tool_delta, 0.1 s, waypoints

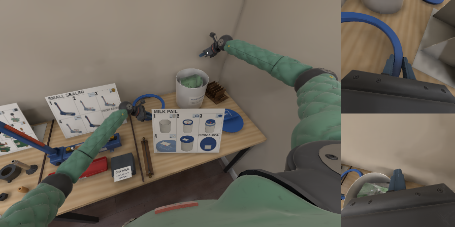R 223 535 990, -52 67 53, 71 0 70, 0. L -134 808 633, 70 68 21, 28 0 -96, 23. Base. Head -20 50. Camera 876, 0 77 63, 100 0 0

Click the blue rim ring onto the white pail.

R500500500500500500503 L524500484500500501478 B499500500 E497497
